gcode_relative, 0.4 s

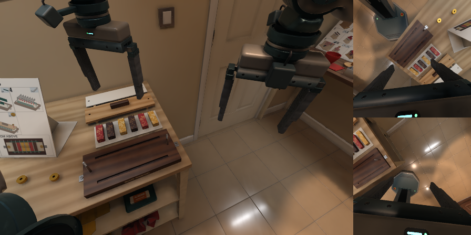R 437 -69 281, 0 0 -100, 0 -100 0, 128. L 436 289 298, 0 0 -100, 0 100 0, 128. Base. Camera 133 25 562, 67 20 -72, 29 -96 0

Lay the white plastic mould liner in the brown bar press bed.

T1 G91 G1 X-0.2 Y-0.3 Z0.1
T2 G91 G1 X30.6 Y23.7 Z-20.7 A0.0 B0.0 C13.2 S124.0
